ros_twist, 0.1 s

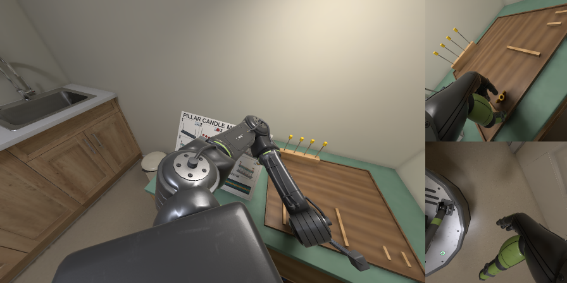R 123 -333 437, -71 23 -67, 61 -28 -74, 96, tips 15 -12 123, 21 106 124, 4 106 125, -13 107 122, -28 104 102. L 384 158 876, 1 -1 -100, -87 -50 0, 22, tips 15 -21 124, 15 -73 125, 6 -44 75, -10 -40 66, -21 -39 60. Base. Head 73 42. Camera 46 79 1427, 22 71 -67, 96 -29 0

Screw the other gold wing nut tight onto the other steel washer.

right_twist: {linear: {x: 0.000, y: 0.000, z: 0.000}, angular: {x: 0.00, y: 0.00, z: 0.00}}
right_gripper: {position: 0.096}
right_thumb: {thumb_x: 0.000, thumb_y: 0.000, thumb_z: 0.000}
right_index: {index_x: 0.000, index_y: 0.000, index_z: 0.000}
right_middle: {middle_x: 0.000, middle_y: 0.000, middle_z: 0.000}
right_ring: {ring_x: 0.000, ring_y: 0.000, ring_z: 0.000}
right_little: {little_x: 0.000, little_y: 0.000, little_z: 0.000}
left_twist: {linear: {x: 0.072, y: 0.047, z: -0.012}, angular: {x: 0.00, y: 0.00, z: 0.00}}
left_gripper: {position: 0.023}
left_thumb: {thumb_x: 0.000, thumb_y: 0.000, thumb_z: 0.000}
left_index: {index_x: 0.000, index_y: 0.000, index_z: 0.000}
left_middle: {middle_x: 0.000, middle_y: 0.000, middle_z: 0.000}
left_ring: {ring_x: 0.000, ring_y: 0.000, ring_z: 0.000}
left_little: {little_x: 0.000, little_y: 0.000, little_z: 0.000}
cmd_vel: {linear: {x: 0.000, y: 0.000}, angular: {z: 0.00}}
head: {pan: 0.00, tilt: 0.00}
